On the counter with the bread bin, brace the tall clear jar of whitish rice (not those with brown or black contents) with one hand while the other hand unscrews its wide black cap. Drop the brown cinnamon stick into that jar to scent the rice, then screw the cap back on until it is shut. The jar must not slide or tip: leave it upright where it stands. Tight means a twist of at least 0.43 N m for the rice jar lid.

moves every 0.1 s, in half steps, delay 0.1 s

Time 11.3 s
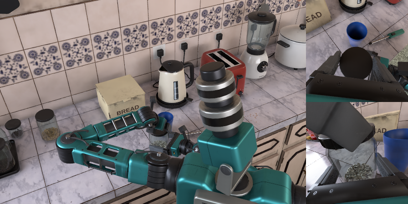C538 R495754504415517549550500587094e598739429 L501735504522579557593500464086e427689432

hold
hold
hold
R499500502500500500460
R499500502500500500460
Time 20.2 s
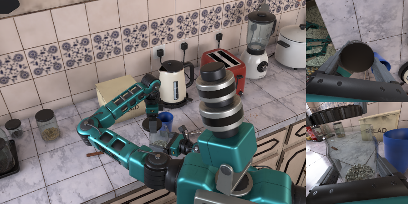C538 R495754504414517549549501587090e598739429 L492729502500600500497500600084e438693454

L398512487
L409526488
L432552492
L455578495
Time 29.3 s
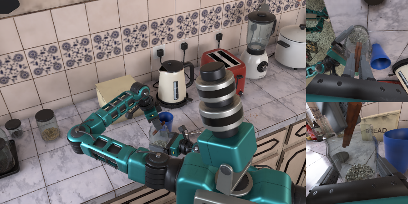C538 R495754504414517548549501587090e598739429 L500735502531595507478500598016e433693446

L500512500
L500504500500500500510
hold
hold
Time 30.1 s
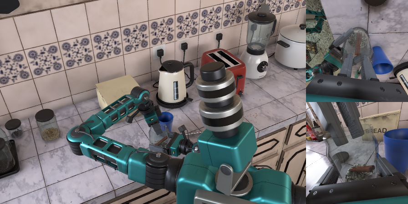C538 R495754504414517549549501587090e598739429 L500738502531595507478500598026e432694445

hold
L502498501
L502488501
L498476499
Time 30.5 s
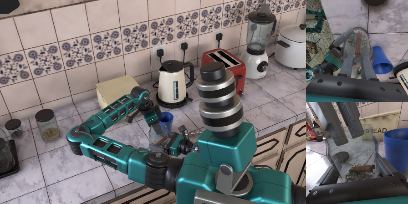C538 R495754504414517549549500587090e598739429 L500738502531595507478500598026e433694445

L486462497501500503500
L466456496499502506540
L434466492498504512540
L406484489498504517540
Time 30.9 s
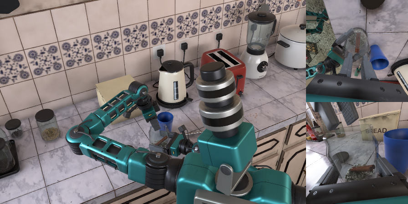C538 R495754504414517549549500587090e598739429 L498732502530595507478499598026e432692444

L392502486497504519540
L389518487496506520540
L406548489495508522540
L430576491496506520532
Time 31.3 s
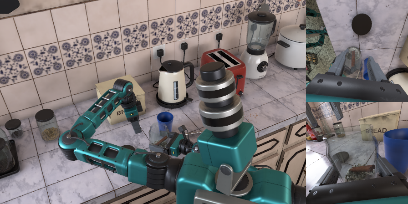C538 R495754504414517549549500587090e598739429 L474730499516599504483499598062e428690435

L454594494497504519500
L471596496496504516500
L483576498497504510500
L494548499500502504500
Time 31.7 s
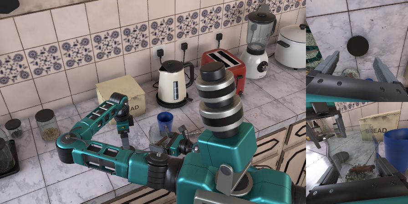C538 R495754504414517549549500587090e598739429 L462749498502600500487500599094e427690433

L500522500
L500506500
hold
hold
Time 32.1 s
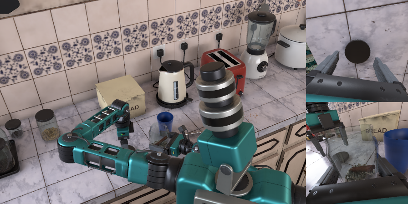C538 R495754504414517549549500587090e598739429 L462756498500600500488500599094e427690433

hold
hold
hold
L502508501
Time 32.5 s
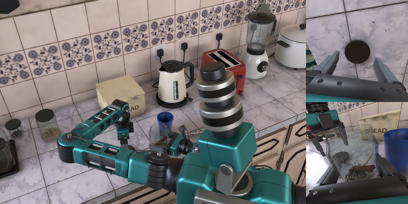C538 R495754504414517549549500587090e598739429 L461756498500600500488500599094e427690433

L502520501
L501534503
L499542502
L500542500
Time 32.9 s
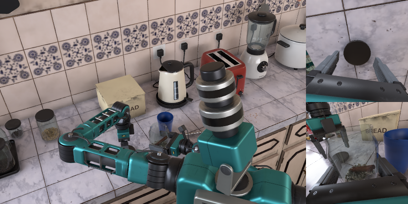C538 R495754504414517549549500587090e598739429 L462760498500600500488500599094e427691434

L500534500
L500522500
L500510500
hold
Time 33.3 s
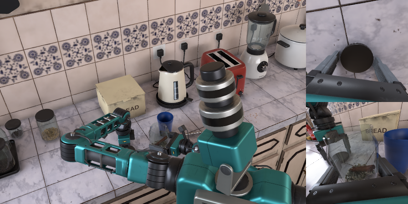C538 R495754504414517549549500587090e598739429 L462767498500600500488500599094e428692436

hold
L500500500500500500460
L500500500500500500460
L500500500500500500460
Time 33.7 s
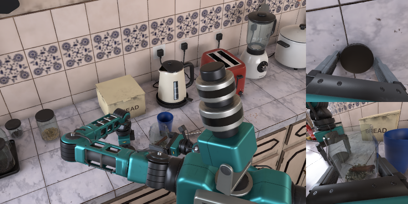C538 R495754504414517549549501587090e598739429 L462768498500600500488500599094e428692436

L501500498500500500460
L501500498500500500490
L500500500500500500490
L500500500500500500490
